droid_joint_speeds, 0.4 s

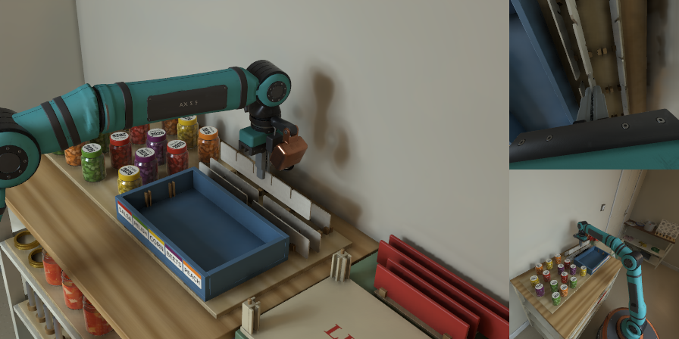R joints -7 24 68 0 87 80, 891 106 118, 0 0 -100, 95 30 0, 2. Camera 371 -1114 946, 32 79 -53, 93 -36 3

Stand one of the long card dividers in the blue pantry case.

[0.06, -0.38, 0.51, 0.00, -0.13, -0.06, 1.00]
